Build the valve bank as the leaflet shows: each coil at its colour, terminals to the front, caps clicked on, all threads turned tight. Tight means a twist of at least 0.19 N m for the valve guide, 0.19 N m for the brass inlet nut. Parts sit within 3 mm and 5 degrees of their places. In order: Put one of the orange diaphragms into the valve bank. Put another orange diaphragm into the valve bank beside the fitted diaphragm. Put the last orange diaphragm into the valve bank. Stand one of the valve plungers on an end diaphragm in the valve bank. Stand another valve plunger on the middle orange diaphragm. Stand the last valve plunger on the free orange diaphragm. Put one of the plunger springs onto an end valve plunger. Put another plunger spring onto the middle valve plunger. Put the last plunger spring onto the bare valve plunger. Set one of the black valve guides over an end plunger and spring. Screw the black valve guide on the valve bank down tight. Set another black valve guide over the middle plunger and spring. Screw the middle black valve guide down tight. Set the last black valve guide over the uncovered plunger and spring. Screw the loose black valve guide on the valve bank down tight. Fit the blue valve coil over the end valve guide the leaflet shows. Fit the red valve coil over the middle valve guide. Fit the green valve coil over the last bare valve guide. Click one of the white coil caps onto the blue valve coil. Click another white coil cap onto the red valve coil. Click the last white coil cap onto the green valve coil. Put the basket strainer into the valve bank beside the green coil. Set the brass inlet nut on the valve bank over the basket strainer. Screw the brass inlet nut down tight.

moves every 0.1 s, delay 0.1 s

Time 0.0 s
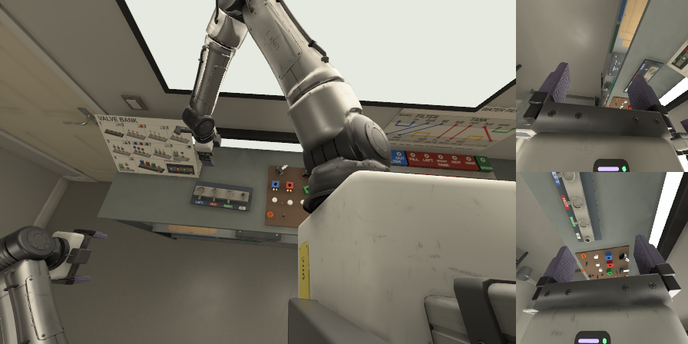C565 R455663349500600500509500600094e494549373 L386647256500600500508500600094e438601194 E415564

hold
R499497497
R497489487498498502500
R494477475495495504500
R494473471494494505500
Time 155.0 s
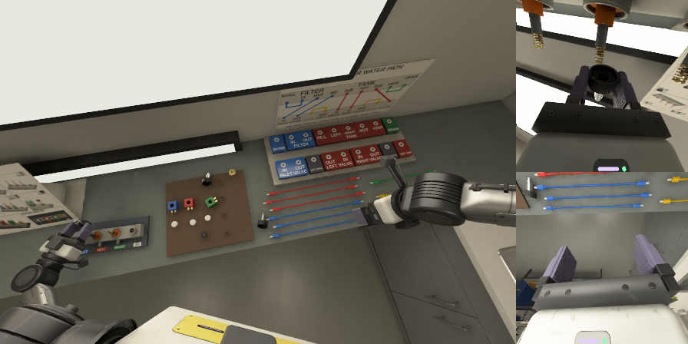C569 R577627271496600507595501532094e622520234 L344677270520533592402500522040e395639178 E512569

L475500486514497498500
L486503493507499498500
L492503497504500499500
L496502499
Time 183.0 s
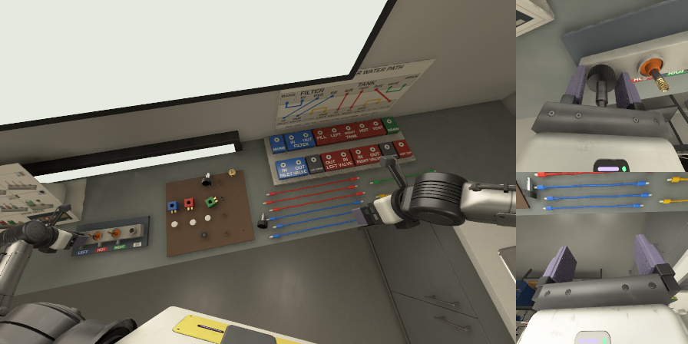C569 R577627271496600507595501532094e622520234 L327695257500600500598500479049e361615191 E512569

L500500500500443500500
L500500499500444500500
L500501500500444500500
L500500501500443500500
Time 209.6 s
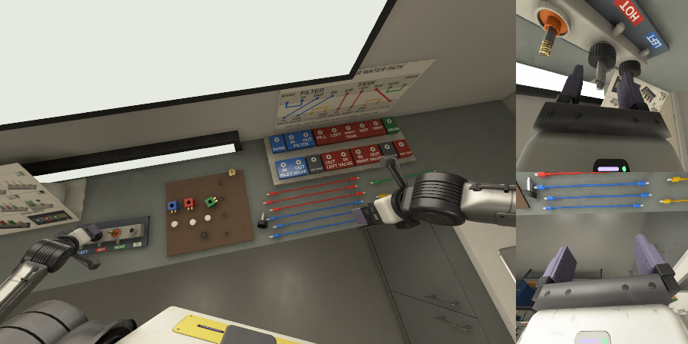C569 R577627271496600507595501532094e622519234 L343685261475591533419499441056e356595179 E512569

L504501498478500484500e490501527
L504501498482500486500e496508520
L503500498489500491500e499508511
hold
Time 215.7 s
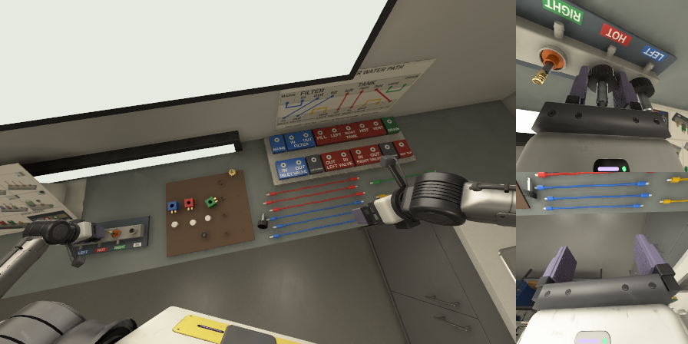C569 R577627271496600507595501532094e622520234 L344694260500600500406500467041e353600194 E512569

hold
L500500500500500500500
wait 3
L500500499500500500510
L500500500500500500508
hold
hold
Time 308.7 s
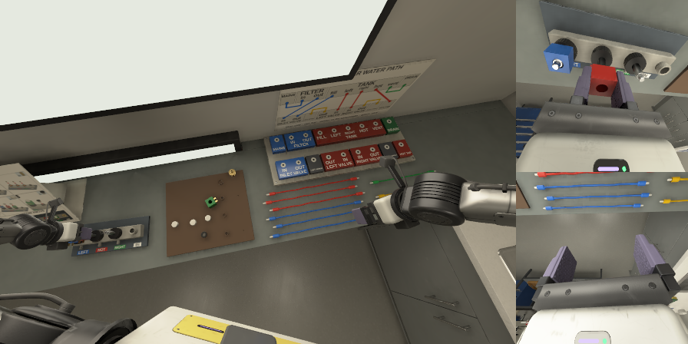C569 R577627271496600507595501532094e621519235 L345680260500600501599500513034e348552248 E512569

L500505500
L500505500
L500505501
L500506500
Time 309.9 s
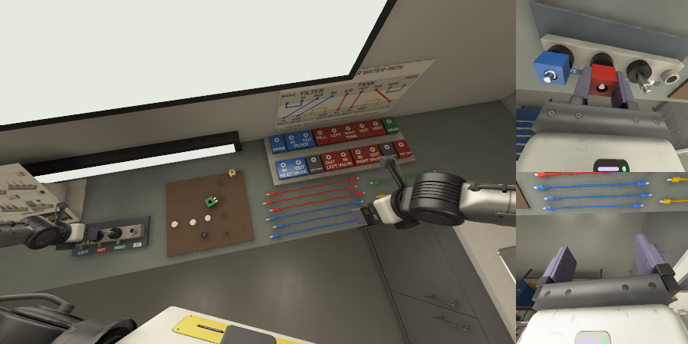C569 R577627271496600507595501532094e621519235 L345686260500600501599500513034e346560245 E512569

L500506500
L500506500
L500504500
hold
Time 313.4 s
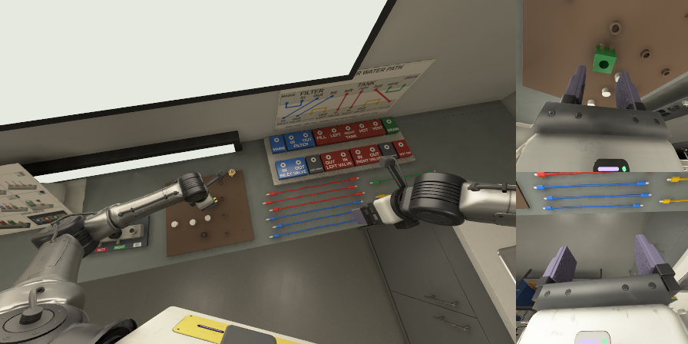C569 R577627271496600507595501532094e621519235 L450690293500600500556500417049e379629253 E512569

L502503501
hold
hold
hold
L500511500
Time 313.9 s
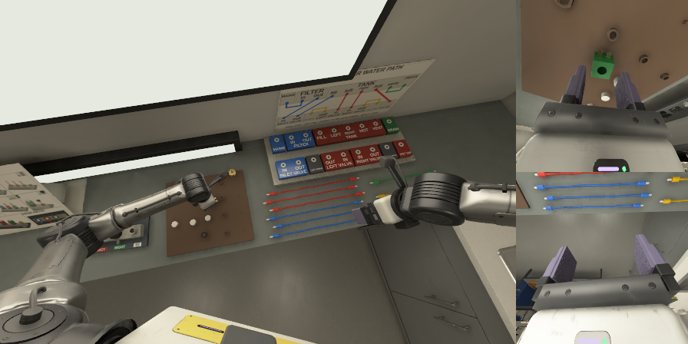C569 R577627271496600507595501532094e621519235 L451692293500600501555500417049e381630253 E512569

L500522500
L501526499499499500500
L500521500
L500512500
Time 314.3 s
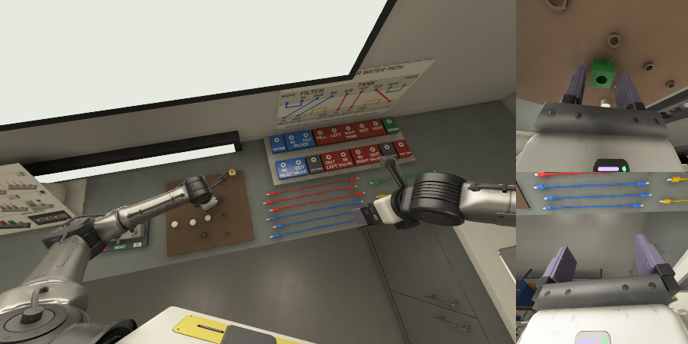C569 R577627271496600507595501532094e621519235 L451699293500600500556500417049e383633252 E512569

L500505500
hold
L500500500500500500460
L500499500500500500460
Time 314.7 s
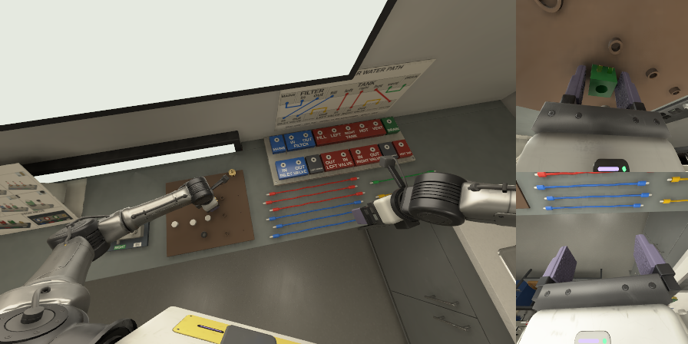C569 R577627271496600507595501532094e621519235 L451702293500600500556500417049e384634252 E512569

L500499500500500500460
hold
L500500500500500500460
L500500500500500500466
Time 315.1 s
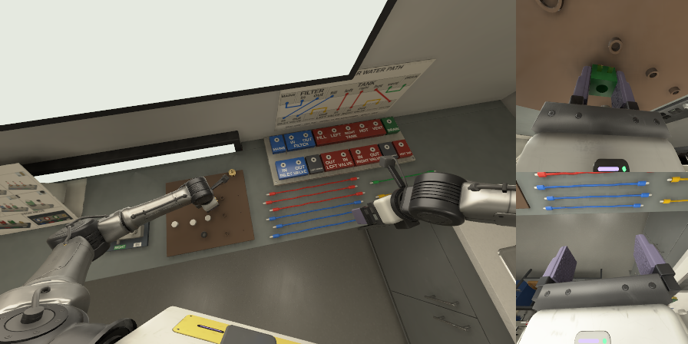C569 R577627271496600507595501532094e621519235 L451702293500600500556500417034e384634252 E512569

hold
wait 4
L497489499500501500500
L492478497500503500500
L478473493501513500500
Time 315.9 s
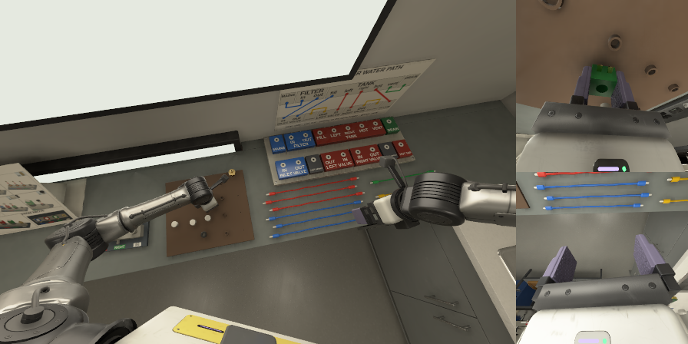C569 R577627271496600507595501532094e621519235 L450699292500600500555500417034e383633252 E512569

L465476488500524500500
L455480484500532500500
L451484483500534500500
L450486482500534500500
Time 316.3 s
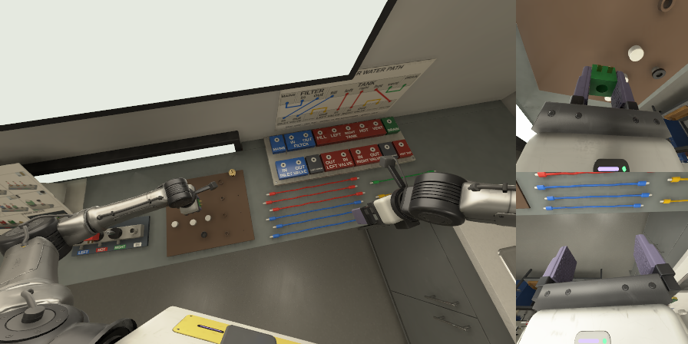C569 R577627271496600507595501532094e621519235 L436690288500600501523500403034e369620251 E512569

L449487482499534501500
L449488482499535501500
L449489483500535500500
L450489482500535500500
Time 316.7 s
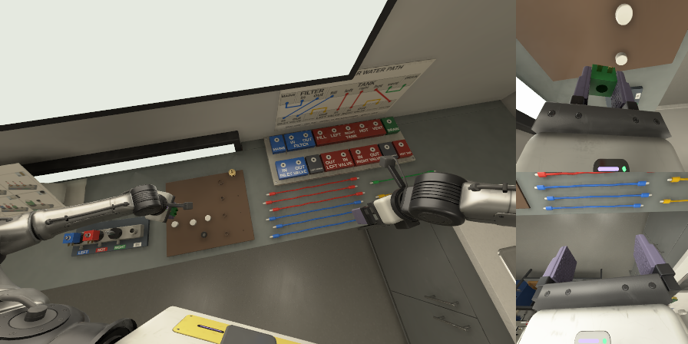C569 R577627271496600507595501532094e621519235 L415684280500600500474500403034e354599247 E512569

L449489482500535500500
L449489482500535500500
L448489482500534500500
L449489482499534500500
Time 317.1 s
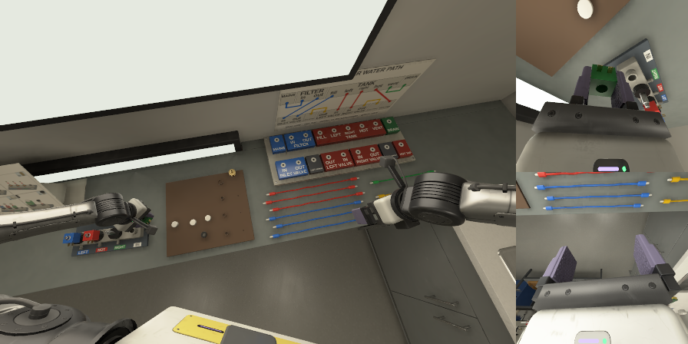C569 R577627271496600507595501532094e621519235 L396681274500600500436500424034e347577243 E512569

L449489482499535500500
L450491482500534500500
L453493483500532500500
L463498487500523500500
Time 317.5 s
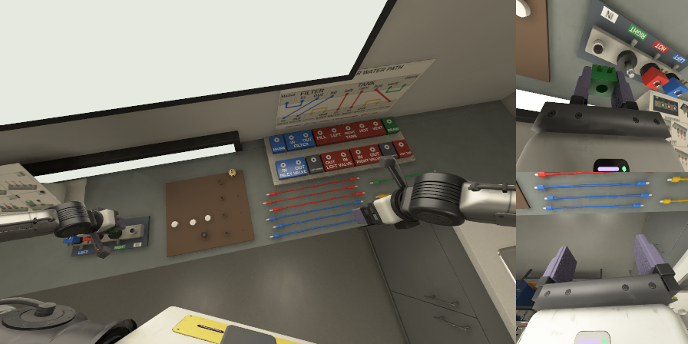C569 R577627271496600507595501532094e621519235 L373676266500600500405500468034e345559241 E512569

L475502492500513501500
L486503495500507501500
L492502497500504500500
L495501498
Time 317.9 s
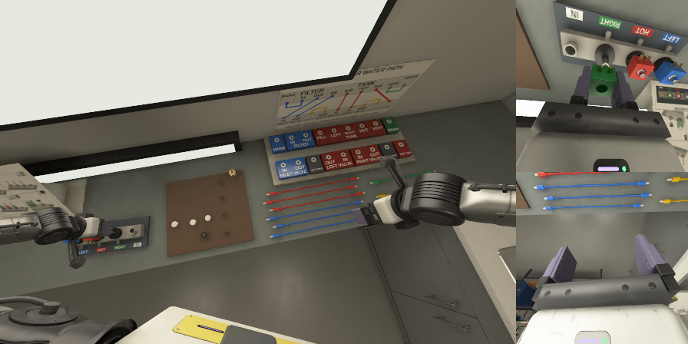C569 R577627271496600507595501532094e621519235 L363676262500600500401500486034e346553241 E512569

L497501499500501500500
hold
hold
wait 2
L501502499
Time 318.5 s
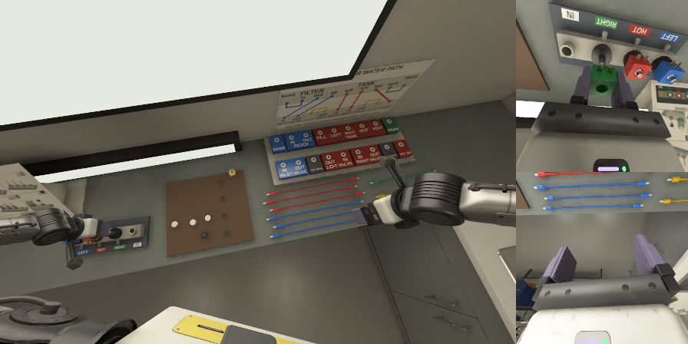C569 R577627271496600507595501532094e621519235 L362677262500600500401500487034e346553241 E512569

L501504499
L500506499
L500506500
L499505500
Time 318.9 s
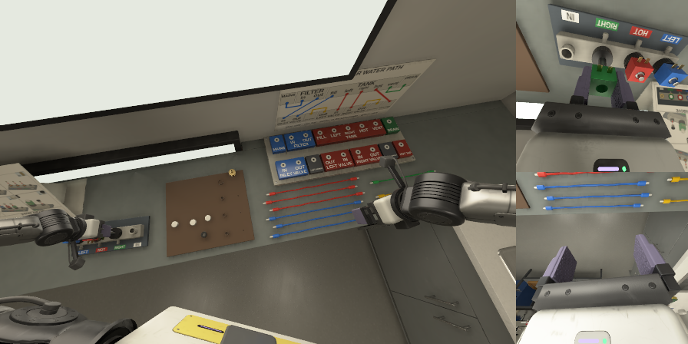C569 R577627271496600507595501532094e621519235 L362679262500600500401500487034e346555241 E512569

L500505500
L500505500
L500506500
L500505500
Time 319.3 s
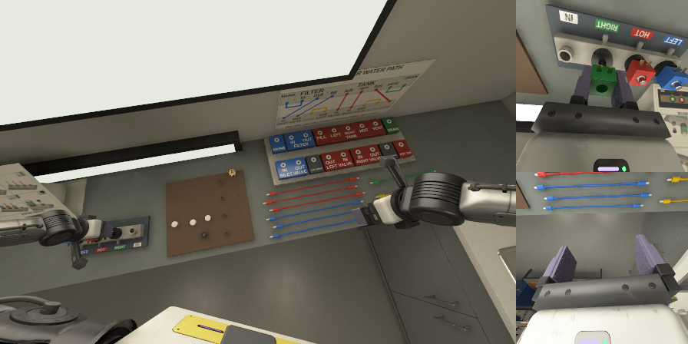C569 R577627271496600507595501532094e621519235 L362681262500600500401500487034e345557241 E512569

L500505501
L500505501
L500506500
L500506499
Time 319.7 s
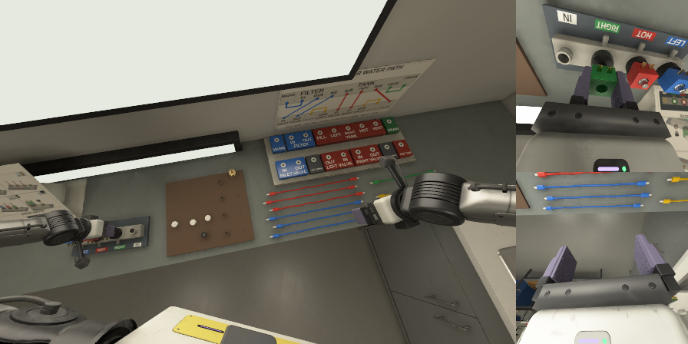C569 R577627271496600507595501532094e621519235 L362683262500600500401500487034e345560241 E512569

L500505500
L500505500
L500505500
L500506500
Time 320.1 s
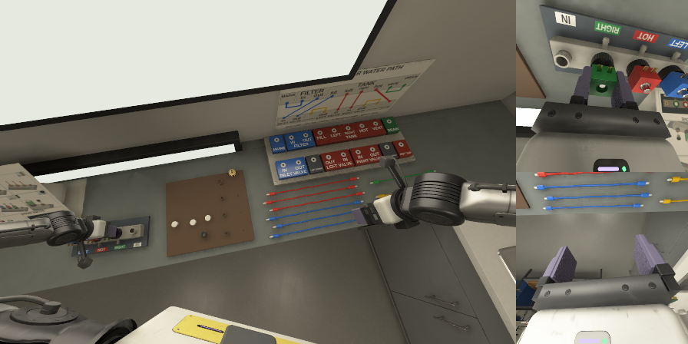C569 R577627271496600507595501532094e621519235 L362686262500600500401500487034e345562241 E512569

L500505500
L500505500
L500505500
L500506500
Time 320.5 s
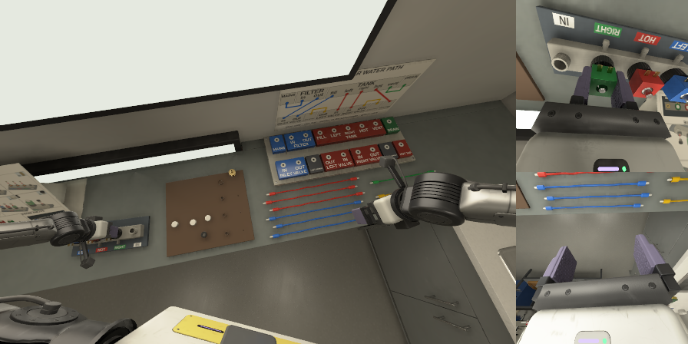C569 R577627271496600507595501532094e621519235 L362688262500600500401500487034e345564241 E512569

hold
L500502500
hold
hold
L500501500500500500510
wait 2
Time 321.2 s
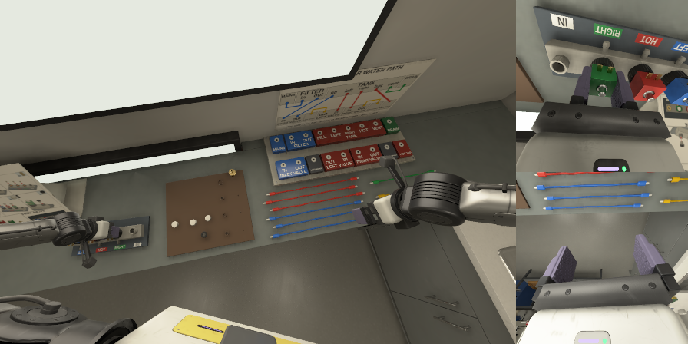C569 R577627271496600507595501532094e621519235 L362689262500600500401500487034e345566240 E512569

hold
hold
hold
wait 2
L500487500
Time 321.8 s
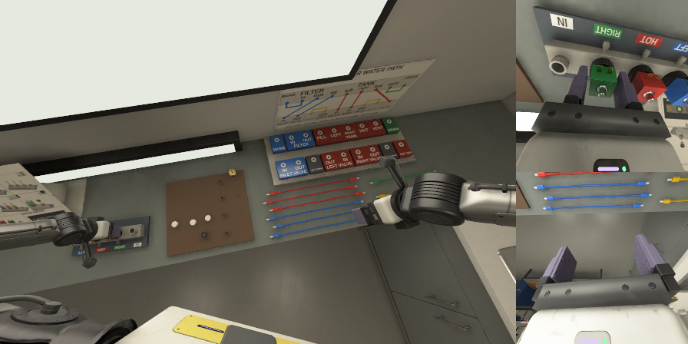C569 R577627271496600507595501532094e621519235 L362690262500600500401500487044e345566240 E512569

L500475501500498500500
L502469502500492500500
L508472502500484500500
L515481502500475500500
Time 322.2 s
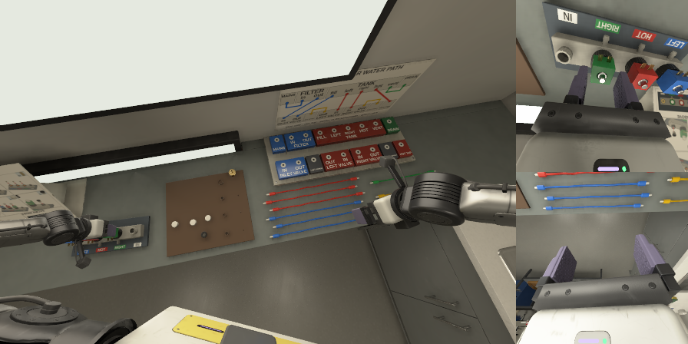C569 R577627271496600507595501532094e621519235 L362681262500600500401500483044e345558241 E512569

L519490503500469500495
L521497503500466499500
L521500504500466499500
L521502504500466500500
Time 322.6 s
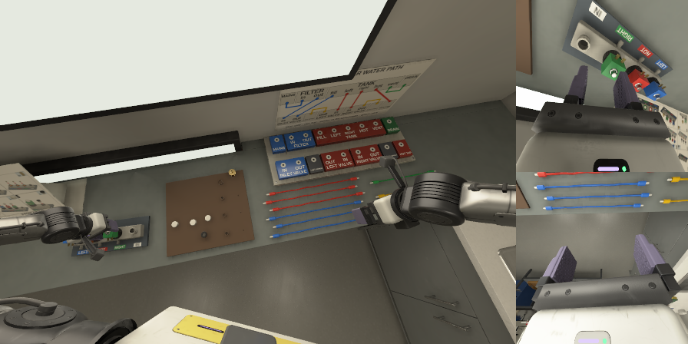C569 R577627271496600507595501532094e621519235 L368676263500600500413500451044e345555240 E512569

L522504504500466500500
L522505503500466500500
L521506504500466500500
L520506504500466500500
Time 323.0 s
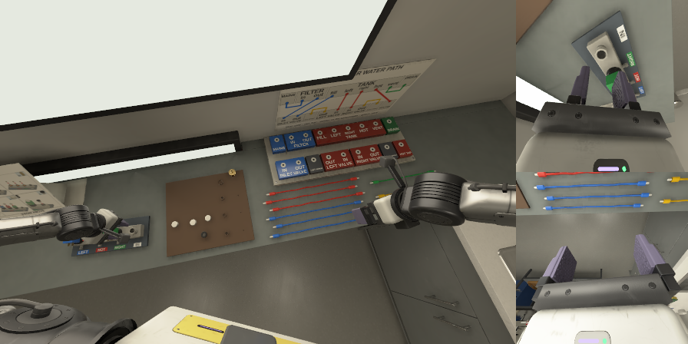C569 R577627271496600507595501532094e621519235 L378677265500600500452500412039e345561240 E512569

L521506504500466500500
L520507504500466500500
L520508504500466500500
L521507504500466500500
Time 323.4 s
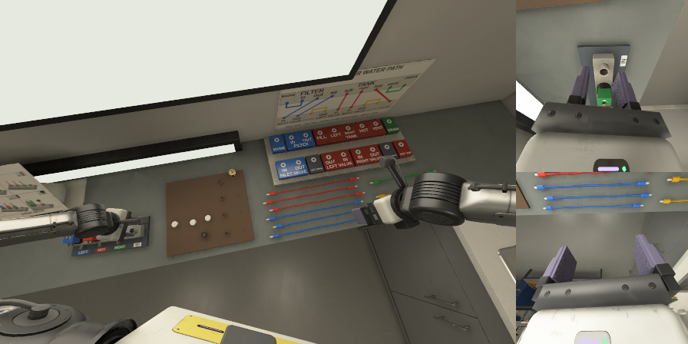C569 R577627271496600507595501532094e621519235 L387680266500600500498500400039e345568241 E512569

L521507503500466500500
L520508503500466500500
L520508503500466500500
L520508504500466500500
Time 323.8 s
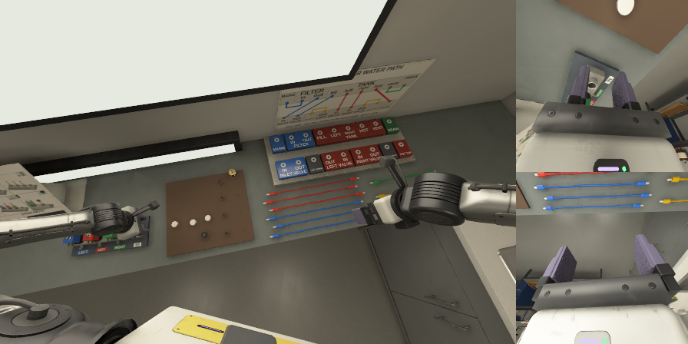C569 R577627271496600507595501532094e621519235 L395683268500600500545500411039e346576242 E512569

L520509504500466500500e505520506
L519509503500466500500
L519509504500466500500
L519510503500466500500
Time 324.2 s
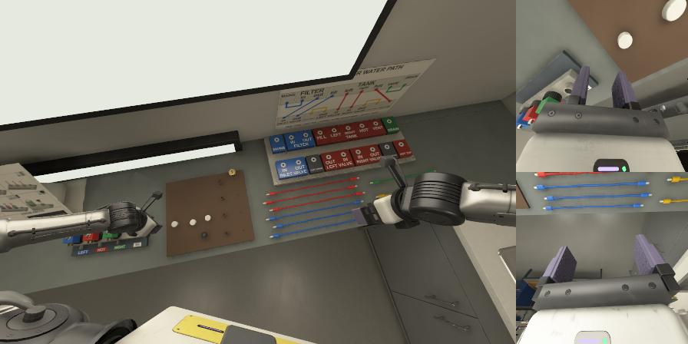C569 R577627271496600507595501532094e621519235 L404686269500600500582500442039e349585244 E512569

L519511503500466500500
L517512503500467500500
L515512503500469500500
L512512502500477500500
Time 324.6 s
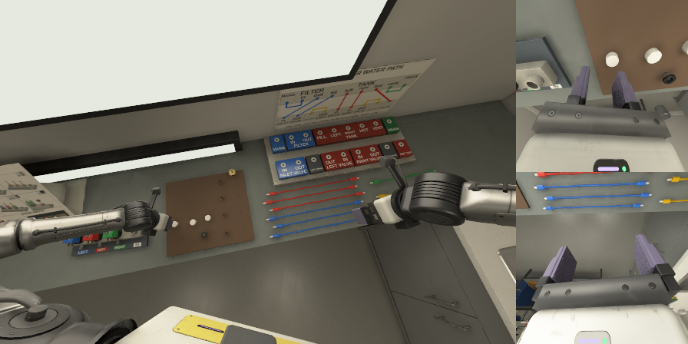C569 R577627271496600507595501532094e621519235 L411691270500600500599500487039e352594245 E512569

L508511501500486500500
L504509501500492500500
L502505501500496500500
hold
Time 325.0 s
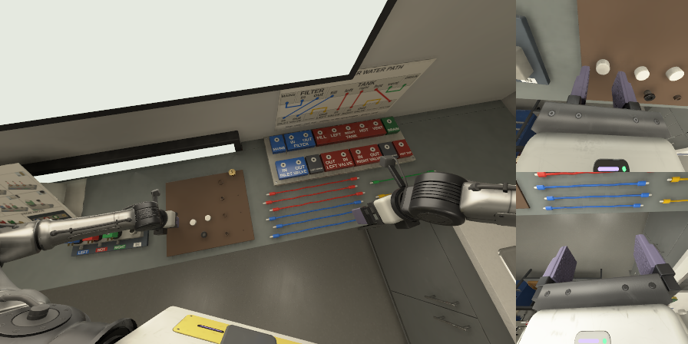C569 R577627271496600507595501532094e621519235 L415695271500600500599500510039e354601245 E512569

hold
hold
L500509500
L500517500
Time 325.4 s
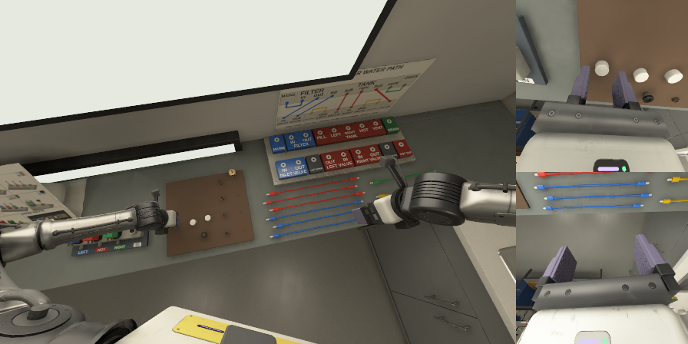C569 R577627271496600507595501532094e621519235 L415696271500600500599500512039e355601245 E512569

L501519499
L500515500
L500508500
L500503500
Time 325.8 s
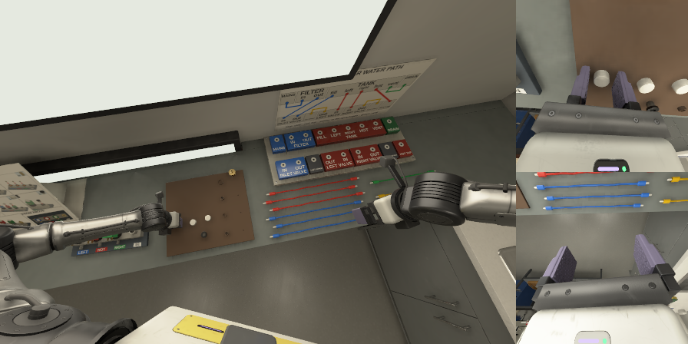C569 R577627271496600507595501532094e621519235 L415703271500600500599500512039e357606245 E512569

hold
L500500500501500500462
hold
hold
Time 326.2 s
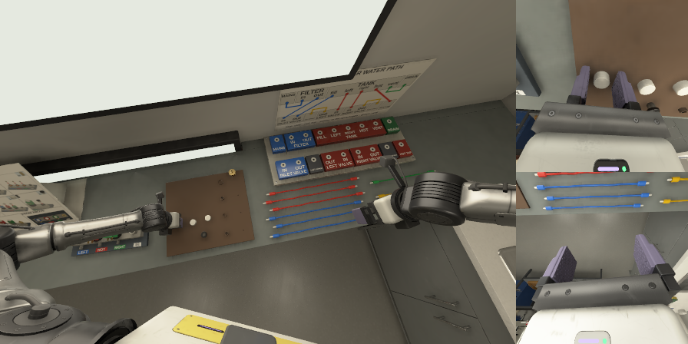C569 R577627271496600507595501532094e621519235 L415703271500600500599500512039e357606244 E512569

hold
hold
hold
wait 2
L499489500
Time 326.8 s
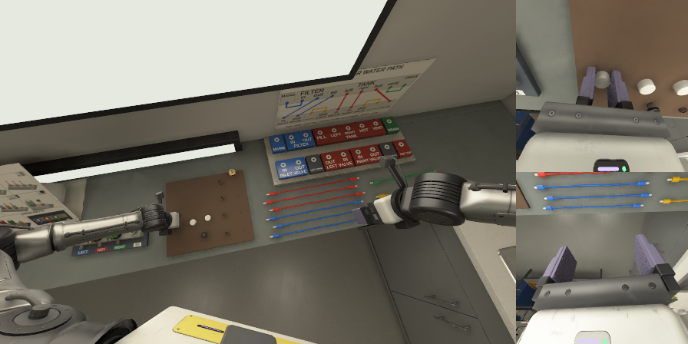C569 R577627271496600507595501532094e621519235 L415703271500600501599500512023e357606244 E512569

L497476499
L486464498
L473460496
L457463494
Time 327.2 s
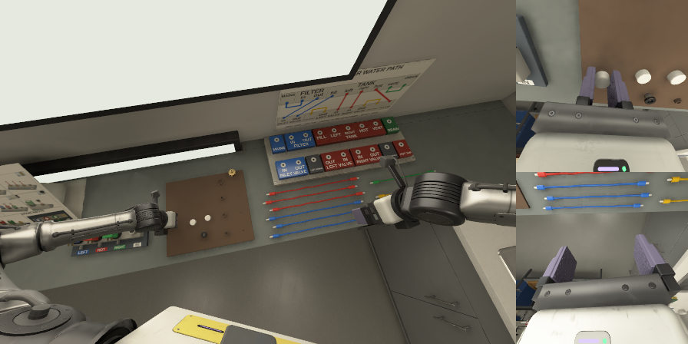C569 R577627271496600507595501532094e621519235 L413695271500600501599500512023e353599244 E512569

L447470491
L441477490
L438483490
L436487490
